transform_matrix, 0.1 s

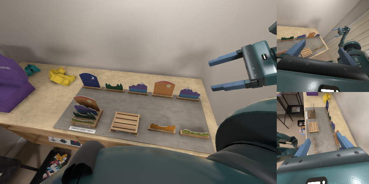R 282 -354 382, 56 56 -61, 81 -51 28, 87. L 399 178 524, 11 -94 -32, -88 -24 40, 110. Base. Head -21 47. Camera 104 -28 604, 64 -24 -73, -35 -94 0
right matrix: 0.159 0.811 0.562 0.282 0.652 -0.514 0.557 -0.354 0.741 0.278 -0.611 0.382; gripper: 0.087
left matrix: 0.454 -0.884 0.112 0.399 -0.242 -0.244 -0.939 0.178 0.858 0.399 -0.324 0.524; gripper: 0.110
base: 0.000 0.000 0.000
head: -0.362 0.820

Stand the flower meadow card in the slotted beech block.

right matrix: 0.210 0.830 0.517 0.280 0.666 -0.508 0.546 -0.358 0.715 0.230 -0.660 0.329; gripper: 0.085
left matrix: 0.454 -0.884 0.112 0.398 -0.242 -0.244 -0.939 0.178 0.857 0.399 -0.324 0.524
head: -0.361 0.817
